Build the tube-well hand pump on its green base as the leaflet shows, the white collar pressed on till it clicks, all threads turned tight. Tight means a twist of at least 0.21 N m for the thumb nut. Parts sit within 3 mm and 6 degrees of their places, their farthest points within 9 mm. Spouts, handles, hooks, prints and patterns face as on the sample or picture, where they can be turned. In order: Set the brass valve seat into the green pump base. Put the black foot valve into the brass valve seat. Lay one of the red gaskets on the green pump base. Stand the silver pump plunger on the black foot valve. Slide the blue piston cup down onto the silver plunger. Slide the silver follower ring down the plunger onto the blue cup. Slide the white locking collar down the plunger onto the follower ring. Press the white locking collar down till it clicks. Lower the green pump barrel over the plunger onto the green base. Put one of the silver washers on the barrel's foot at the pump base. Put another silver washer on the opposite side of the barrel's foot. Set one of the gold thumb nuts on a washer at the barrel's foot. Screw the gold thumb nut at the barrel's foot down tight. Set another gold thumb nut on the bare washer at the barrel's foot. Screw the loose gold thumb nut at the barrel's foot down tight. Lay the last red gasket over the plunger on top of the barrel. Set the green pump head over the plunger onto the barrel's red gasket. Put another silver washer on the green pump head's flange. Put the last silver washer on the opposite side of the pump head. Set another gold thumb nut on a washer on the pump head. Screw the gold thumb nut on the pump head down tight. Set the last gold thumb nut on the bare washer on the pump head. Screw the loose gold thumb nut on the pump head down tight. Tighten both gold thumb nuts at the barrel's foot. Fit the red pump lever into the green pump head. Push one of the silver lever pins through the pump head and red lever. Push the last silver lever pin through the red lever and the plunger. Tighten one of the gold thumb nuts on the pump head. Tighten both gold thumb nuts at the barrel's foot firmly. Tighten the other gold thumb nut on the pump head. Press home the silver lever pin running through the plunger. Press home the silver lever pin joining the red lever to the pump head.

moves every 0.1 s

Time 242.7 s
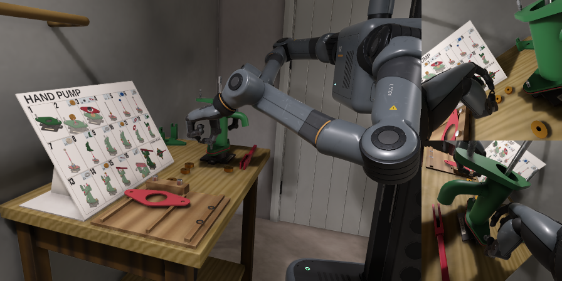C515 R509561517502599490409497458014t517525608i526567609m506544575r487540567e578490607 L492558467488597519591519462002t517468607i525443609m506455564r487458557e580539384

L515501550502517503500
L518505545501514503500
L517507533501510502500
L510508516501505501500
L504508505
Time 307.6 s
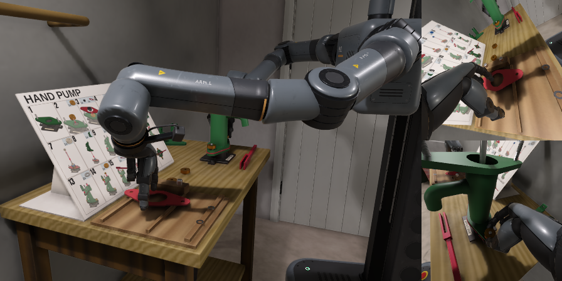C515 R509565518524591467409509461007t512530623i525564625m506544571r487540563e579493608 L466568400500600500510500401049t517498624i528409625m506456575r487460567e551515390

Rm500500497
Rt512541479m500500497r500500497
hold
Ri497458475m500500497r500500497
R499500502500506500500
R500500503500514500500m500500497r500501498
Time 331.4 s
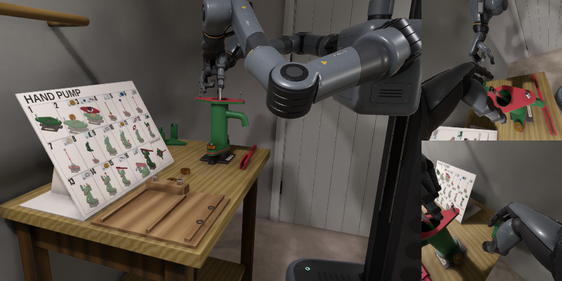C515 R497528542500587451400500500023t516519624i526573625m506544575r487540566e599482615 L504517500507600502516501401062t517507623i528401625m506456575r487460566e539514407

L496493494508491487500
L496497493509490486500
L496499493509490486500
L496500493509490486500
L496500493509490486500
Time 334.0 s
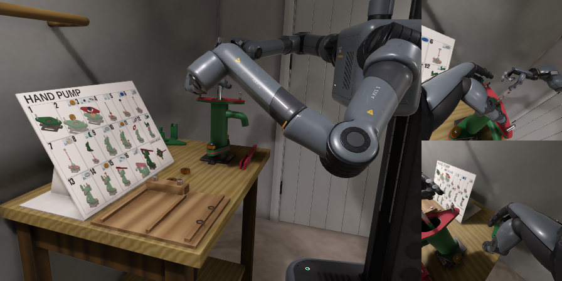C515 R497528542500587451400500500023t516519624i526573625m506544575r487540566e599482615 L499518490551531581585499447065t517508623i529398625m506456588r487460566e566541395

Lt500506498i501494498m500451543
Lm500442528
Lm500462508
Lm500479500
hold
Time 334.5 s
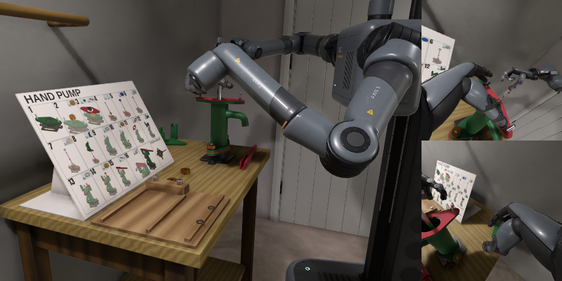C515 R497528542500587451400500500023t516519624i526573625m506544575r487540566e599482615 L499518490551531581585499447096t516513622i529394623m506395624r487460566e566541395

hold
Lt500495502i499505501m500503500
Lt500489502i499512501m500509500
Lt500485501i498516501m500513500
Lt500489500i499514500m500513500
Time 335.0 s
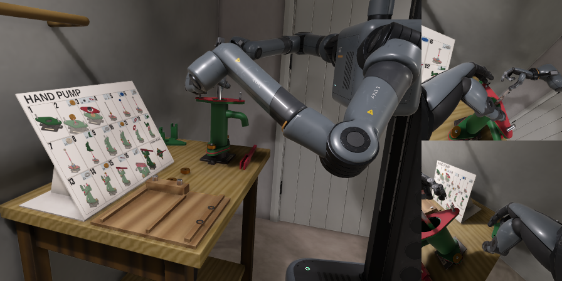C515 R497528542500587451400500500023t516519624i526573625m506544575r487540566e599482615 L499518490551531581585499447078t517500624i528408624m506404624r487460566e566541395

Lt500490499i499513500m500513500
Lt500488500i499513500m500512500
Lt500487500i499513500m500512500
Lt500487500i499512500m500512500
Lt500489500i499511500m500512500
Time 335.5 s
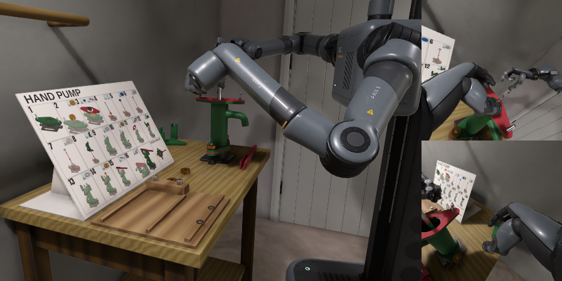C515 R497528542500587451400500500023t516519624i526573625m506544575r487540566e599482615 L499518490551531581585499447043t517483623i526427624m506422624r487460566e566541395

Lt500491500i499510500m500512500
Lt500491500i500504500m500511500
Lt500492500i500503500m500505500
Lt500497500m500504500
Lt500497500
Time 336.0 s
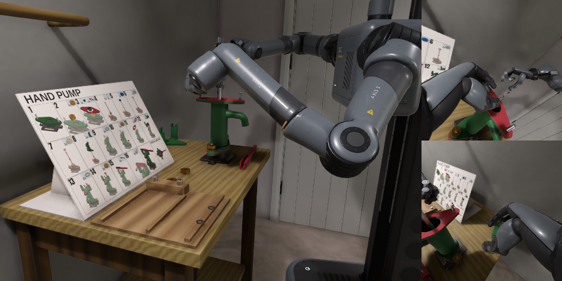C515 R497528542500587451400500500023t516519624i526573625m506544575r487540566e599482615 L499518490551531581585499447023t517473623i525434625m506434624r487460566e566541395

Lt501495499i500503499m500504499
Lt500501500i500501500m500501500
Lt500496499i500502499m500502499
Lt500501501i500499501m500498501
hold
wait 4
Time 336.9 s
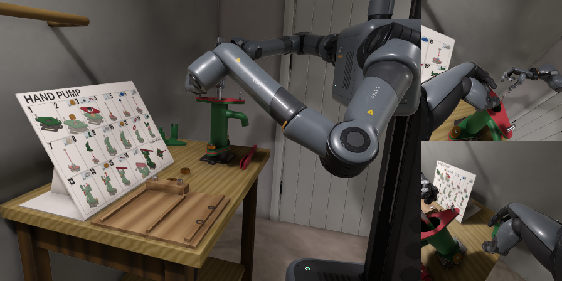C515 R497528542500587451400500500023t516519624i526573625m506544575r487540566e599482615 L499518490551531581585499447020t517471624i525435625m506435625r487460566e566541395

L501500502
L503501504
L504502506
L504503506
L504503506
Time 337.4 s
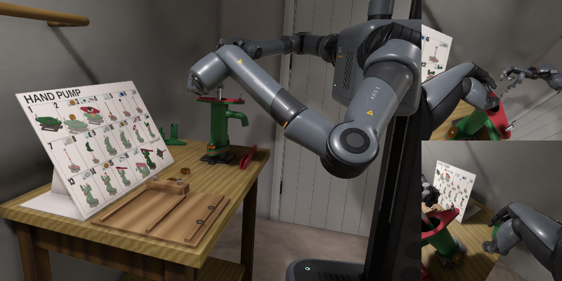C515 R497528542500587451400500500023t516519624i526573625m506544575r487540566e599482615 L500519492551531581585499447020t517471624i525435625m506435625r487460566e567541396

L504503506
L503502506
L503502506
L504502506
L504502506
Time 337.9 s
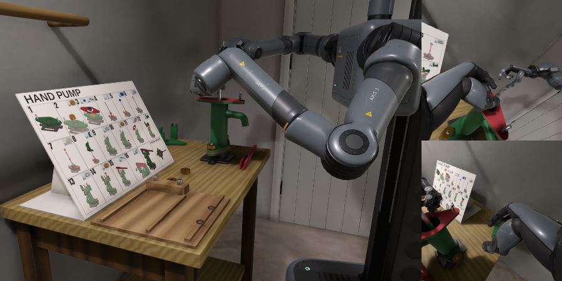C515 R497528542500587451400500500023t516519624i526573625m506544575r487540566e599482615 L502520496551531581585499447020t517471624i525435625m506435625r487460566e567542396

L504502506
L504502506
L504502506
L504502506
hold
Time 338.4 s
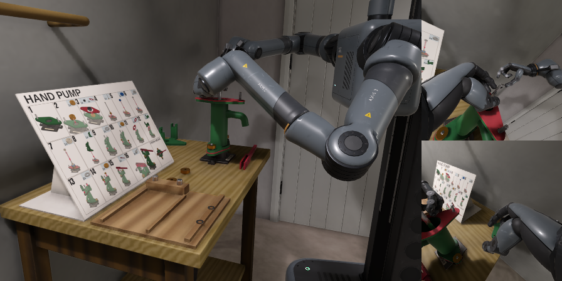C515 R497528542500587451400500500023t516519624i526573625m506544575r487540566e599482615 L505522499551531580585499447020t517471624i525435625m506435625r487460566e568543397

hold
L500500500
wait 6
Lt500494500i499506500m500505500
hold
Lt500494500i499507500m500506500
Lt500494500i499507500m500506500
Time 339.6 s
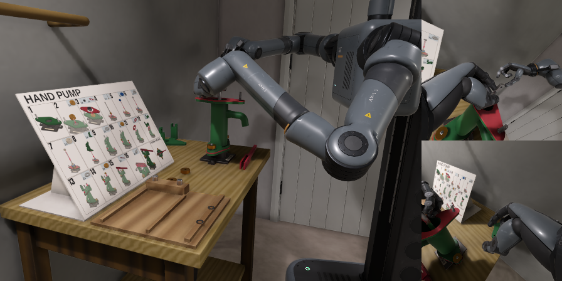C515 R497528542500587451400500500023t516519624i526573625m506544575r487540566e599482615 L505522499551531581585499447010t517466624i525440625m506440625r487460566e568543397

Lt500494500i499507500m500506500
Lt500499499i500502499m500506499
Lt501489496i499507497m500505497
Lt502476490i499512494m500509494r500500497
Lt504465484i499517493m500513492
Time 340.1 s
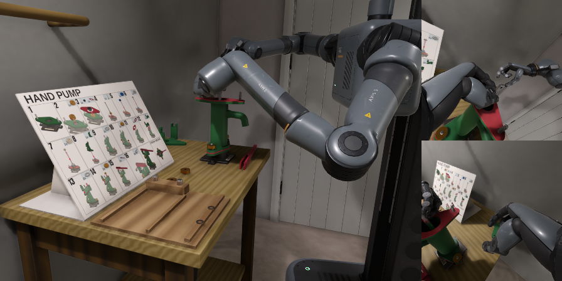C515 R497528542500587451400500500023t516519624i526573625m506544575r487540566e599482615 L504522499551531581585499447005t517465624i524444625m506444625r487460566e568543397

Lr500500497
Lr500500497
Lt505468485m500514493r500500497
Li499518492
Lr500500497
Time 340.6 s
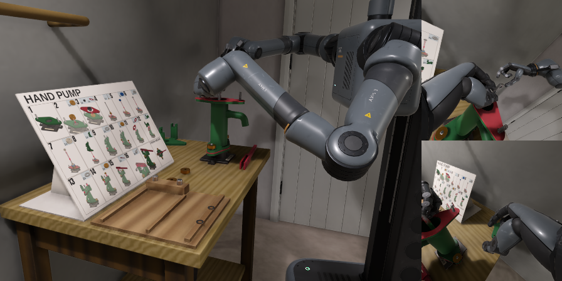C515 R497528542500587451400500500023t516519624i526573625m506544575r487540566e599482615 L505522499551531581585499447003t516463624i524444625m506443624r487460561e568543397

hold
hold
L501501499500497499500t506468485r500499498
L501501499500495499500
L501501499500494500500
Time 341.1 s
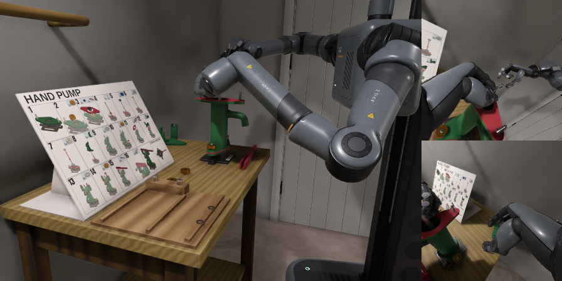C515 R497528542500587451400500500023t516519624i526573625m506544575r487540566e599482615 L505522499548530582587499450003t516463624i524444625m506443624r487459558e569544396

L501501499500494500500r500499499
L501500500500495500500
L501500500500496500500
hold
hold
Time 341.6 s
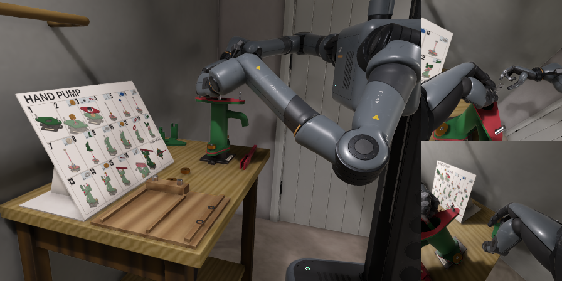C515 R497528542500587451400500500023t516519624i526573625m506544575r487540566e599482615 L505522499541530586590499457003t516463624i524444625m506443624r487458557e572545395

hold
Ri500501500
Rt500489501i501514500m500503509r500500504
Rt500469498i503534494m500519529r500506523
Rt500455491i505545488m500558539r498538546
Rt501456483i504540484m500581523r494575538
Rt501471485i503526486m500565506r493578516
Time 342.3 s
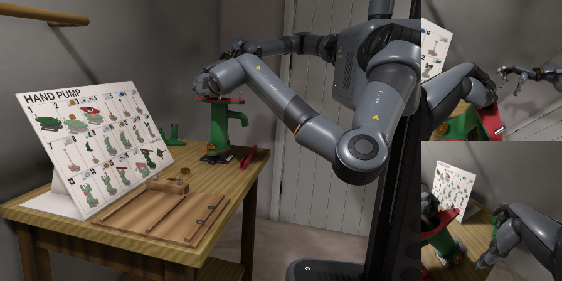C515 R497528542500587451400500500096t517478617i530617615m506593616r485572612e599482615 L505522499541530586590499457003t516463624i524444625m506443624r487458557e572545395

Rm500534493
Rt499487491m500513494r498520493
Rr499512494
Rt500497496
hold
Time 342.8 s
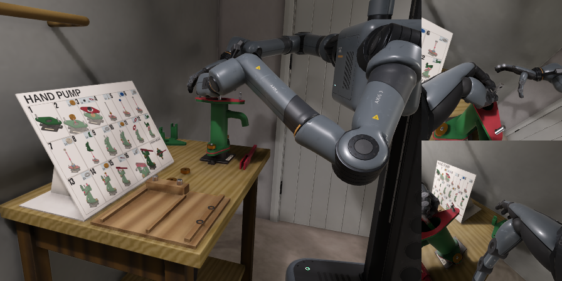C515 R497528542500587451400500500096t517464608i532629607m506630608r480629605e599482615 L505522499541530586590499457003t516463624i524444625m506443624r487458557e572545395

R498501500501498501500t500503501i500497503m500497503r500498502 Lt504480492i499511496m500509496
R492504501503494502500 Lt501497499i500502499m500502499
R485508502506490504500 Lt500501500i500499500m500499500
R480509502508487506500 Lt500501500i500498500m500498500
R478509502509486506500 Lt500501500i500498500m500498500
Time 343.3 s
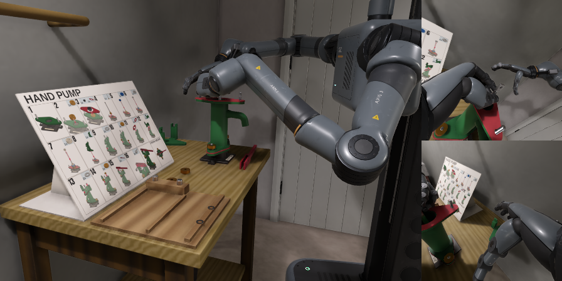C515 R493531543501590456401496489096t517467609i531627609m506628611r480628607e593485614 L505522499541530586590499457007t517465624i524442625m506442625r487458557e572545395

R478508503509486506500 Lt500502500i500498500m500498500
R478508503509485507500 Lt500507500i501492500m500493500r500501503
R478508503509485507500 Lt500512500i501488500m500488500r500501505
R478507503508485506500 L498499497t500509500m500491500r500501505
R477507502508485506500 L494496488i501495500r500501506
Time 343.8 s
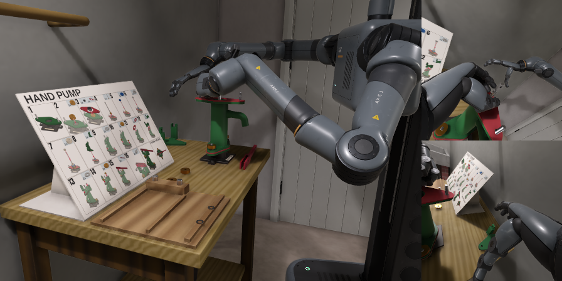C515 R480536545501596473410489458096t517467609i531627610m506627611r480627607e582491609 L505522498541530586590499457028t517475624i526431625m506431625r487459561e572544395

R478507502509485507500 L491493480r500501505
R478508502509485507500 L490492477
R478508503509486507500 L490492477498500501500r500500502
R479510503509486507500e481503486 L489492477494501503500
R480511503509485507500 L488493476489502506500
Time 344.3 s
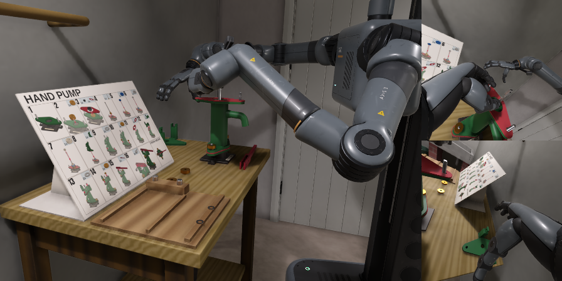C515 R468541547495599489426489434096t517467609i531627610m506627611r480627607e571495602 L499518487541535584590499457030t516476624i526430625m506430625r487460566e571540391

R480511503509485507500 L487496476486502507500
R482514502509485506500 L486499477485502508500
R483516502509486506500 L485503478484502508500
R485518502509486507500 L486506479484502508500
R487520502509485507500 L486509479484502509500
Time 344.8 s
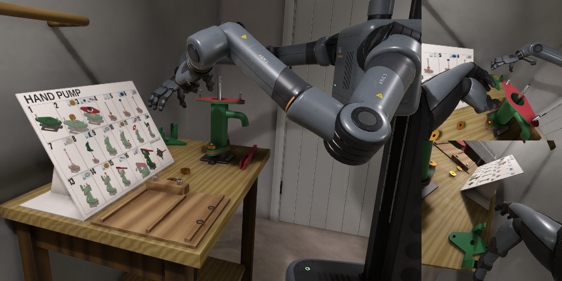C515 R458548548484599503448494415096t517467609i531627610m506627611r480627607e562499593 L491519474537562570589499453030t516477624i526430625m506430625r487460566e565530386

R490520501508485506500 L486511480484502509500
R493519501507487506500 L486511481484502508500
R496515501506491505500 L487510482484502508500
R499508500504495502500 L488508484486502507500
L491505487489501505500
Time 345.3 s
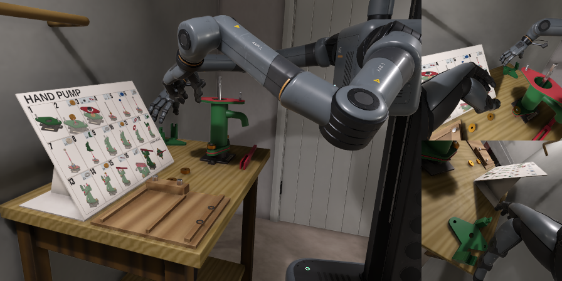C515 R455557549475596510467501406096t517467609i531627610m506627611r480627607e558502587 L484526463528583547587499450030t516477624i526430625m506430625r487460566e561522384

L496503493
hold
hold
L500499501500500501500
hold
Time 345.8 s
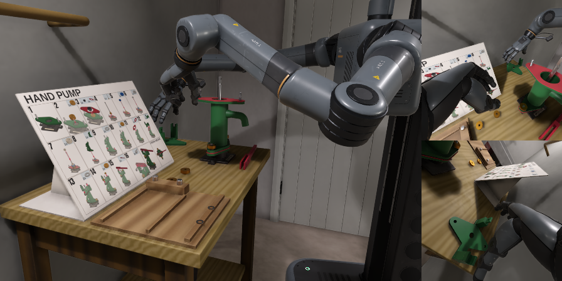C515 R455557549475596510467502406096t517467609i531627610m506627611r480627607e558502587 L482527461526586543587499450030t516477624i526430625m506430625r487460566e561521383

hold
R500502501500500499500t500496497i500503497m500504497r500503497 L501500500
R500505502500500497500
R500506503500501496500m500503497
R500506503501501495500
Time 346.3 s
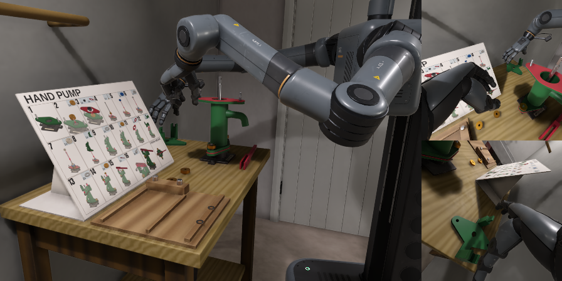C515 R455559550479597511467503406096t517464607i532629607m506631608r480630604e557503586 L483527461526586543587499450030t516477624i526430625m506430625r487460566e561521383

R500506503501500495500
R499507502501500496500
R499510502500500497500
R500514501500500498500
R500516501
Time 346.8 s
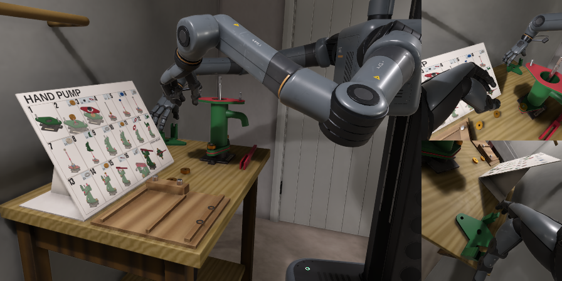C515 R455565551486598511467506406096t517464607i532629607m506631607r480630604e554504581 L483527461526586543587499450030t516477624i526430625m506430625r487460566e561521383

R500516500
R500510500
hold
hold
hold
R501501501
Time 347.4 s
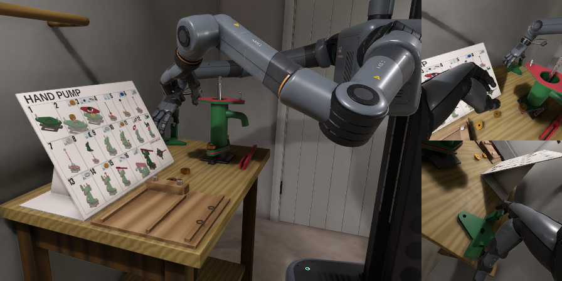C515 R455568551486598512467506406096t517464607i532629607m506631607r480630604e554506580 L483527461526586543587499450030t516477624i526430625m506430625r487460566e561521383

R500503500
R500504500500500499500
R500505500
R500505500
R501506500
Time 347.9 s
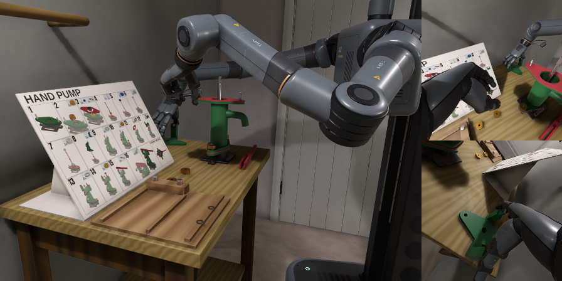C515 R455570551487598512467507406096t517463606i532630607m506631607r480630604e553507578 L483526461526586543587499450030t516477624i526430625m506430625r487460566e561521383

R500499500
hold
hold
hold
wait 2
R501500499i499495504m500496504r500496504
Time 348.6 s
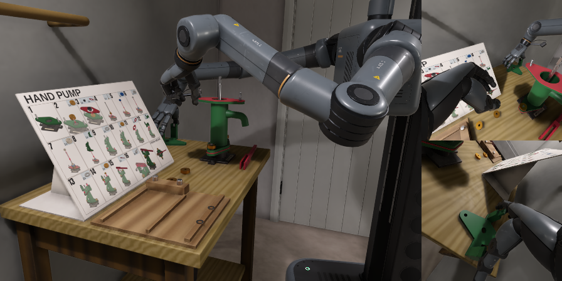C515 R455570551487598512467507406096t517463606i532630606m506631607r480630604e553507578 L483527461526586543587499450030t516477624i526430625m506430625r487460566e561521383

Ri499490509m500490509r501490508
Ri499488510m500488510r501489510
Ri500501498m500490507r501488509
Rt500504504i500498500m500500498r500498502
Rt500509506i500497500m500500497
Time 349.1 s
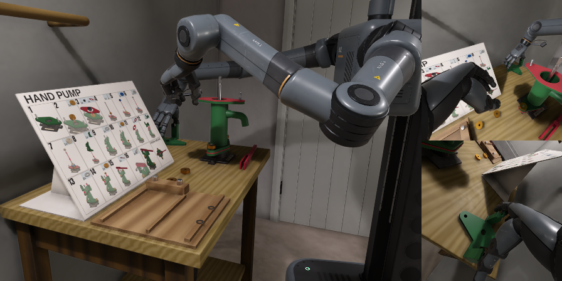C515 R455569551486598511467506406096t517463606i531624611m506623615r481617615e553507579 L483526461526586543587499450030t516477624i526430625m506430625r487460566e561521383

Rt499513509i500492504m500498498
hold
Rt500514508i500491506m500493504r500497502
Ri500493504m500493504
Rt500511506i500493504m500492504
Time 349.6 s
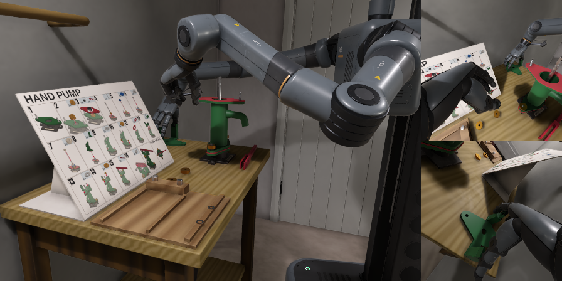C515 R455569551487598512467507406096t516472613i530618615m506625613r481618615e553506579 L483526461526586543587499450030t516477624i526430625m506430625r487460566e561521383

Rt500511505i500494503m500491504r500497502
Rt500510505i500494503r500498501
R500502501
R500501501t500510503i500494502m500490504r500499501
R500499502t500509504i500494503m500489505r500497502
R500498501t500511505i500493504m500487506r500495503
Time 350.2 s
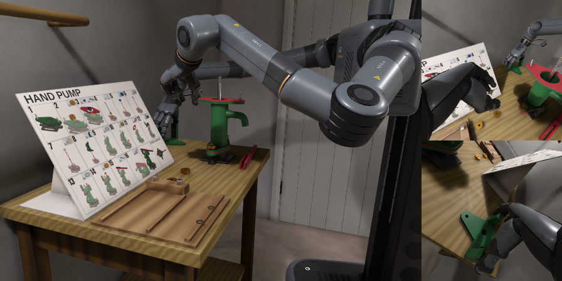C515 R455569551487598511467506406096t517479617i530613618m506624614r481615616e553506579 L483527461526586543587499450030t516477624i526430625m506430625r487460566e561521383

Rt500513506i500493504
Rt500514505
Ri500496502
Ri500497501
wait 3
R500498500
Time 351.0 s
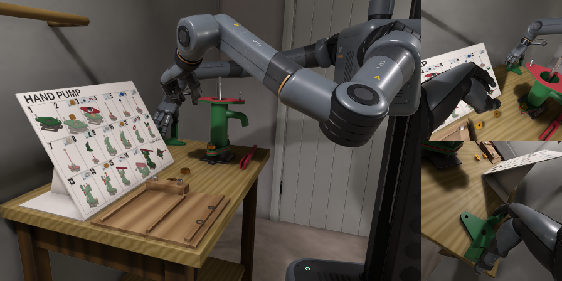C515 R455569551487598511467506406096t517479618i530611620m506623616r482610619e553506579 L483526461526586543587499450030t516477624i526430625m506430625r487460566e561521383

R500496500
R500495500
R500493500
Rt499514505i501497501
hold
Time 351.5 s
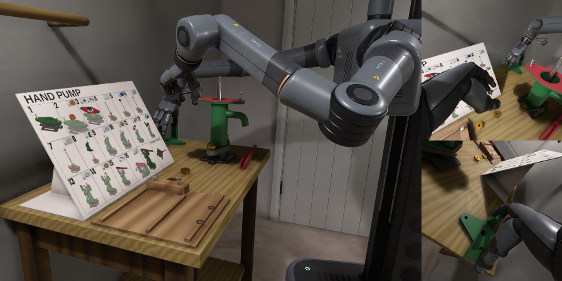C515 R455567551487598512467507406096t517480619i529609621m506622617r482610619e554506580 L482527461526586543587499450030t516477624i526430625m506430625r487460566e561521383

Ri501499500
hold
Ri501499500
Rt499513504i501499500
Ri501499500
Rt499513504i501499500
Ri501499501
Ri501499501
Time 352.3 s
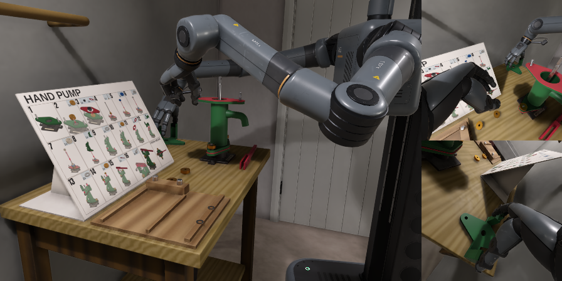C515 R455567551487598512467507406096t516482619i529609620m506622617r482610619e553505579 L482527461526586543587499450030t516477624i526430625m506430625r487460566e561521383

Ri501499501
R500496500i501499500
R500495500i502499500
R500493500t500510503i500496501
R501494500
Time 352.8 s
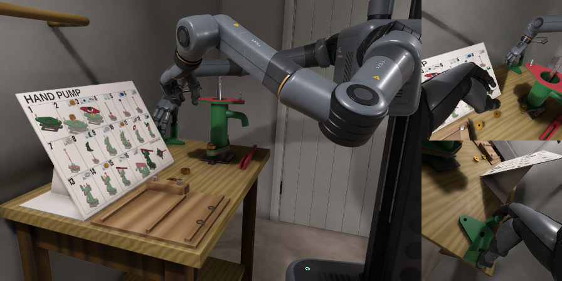C515 R455566551487598512467507406096t516486621i529608621m506620618r482610619e553505580 L482527461526586543587499450030t516477624i526430625m506430625r487460566e561521383

R501496501t500510502i500493503m500487505r500497502
Rr500496502
Rt500514503i500492504m500484506r501494502
Rt500512503r501492501
Rt500510503i500498502m500485505
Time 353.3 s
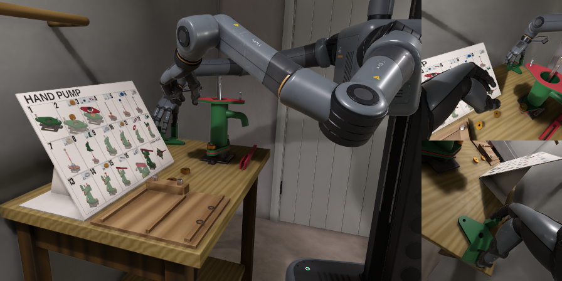C515 R455565551486598511467506406096t517487621i528599625m506617621r482603621e554505580 L483527461526586543587499450030t516477624i526430625m506430625r487460566e561521383

Rt500507502i500502500m500487504
Rt499505501i501504499m500488503
Rt499503501i501504499m500489503
Rt499502500m500491502
Rt499501500
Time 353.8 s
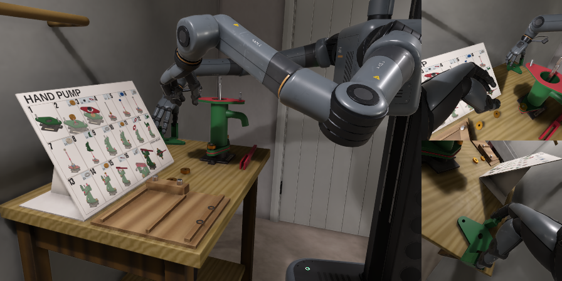C515 R455565551486598511467506406096t517485621i529603624m506615622r483601621e554505580 L483527461526586543587499450030t516477624i526430625m506430625r487460566e561521383

Rm500494502
Rt500501500i500499500m500498500
R500500500t500501500i500499500m500501500r500501500
R500501499t500499500i500501500m500502499r500502500
R500501499t500498499i500502499m500503498r500503500
R500501499t500497498i500503499m500503498r500503500
